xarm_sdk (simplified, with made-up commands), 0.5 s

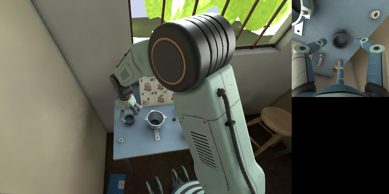R 435 141 78, -1 0 -100, 26 97 0, 77, tips 0 -47 147, 40 23 147, -40 23 146. Base. Camera 49 183 676, 60 -23 -77, -35 -94 0
arm.set_servo_cartesian([435.3, 140.6, 78.1, -179.8, -0.7, 165.0])
arm.set_gripper_position(463)
arm.move_thumb(0.0, -47.1, 146.7)
arm.move_index(40.4, 23.1, 146.7)
arm.move_middle(-40.1, 23.5, 146.4)
base.move(0.0, 0.0, 0.0)

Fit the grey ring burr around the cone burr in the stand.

arm.set_servo_cartesian([436.3, 142.4, 55.2, -180.2, -0.5, 164.9])
arm.set_gripper_position(465)
arm.move_thumb(0.0, -46.8, 146.7)
arm.move_index(40.4, 23.7, 146.8)
arm.move_middle(-40.7, 23.6, 146.6)
base.move(-0.2, -0.1, 0.0)
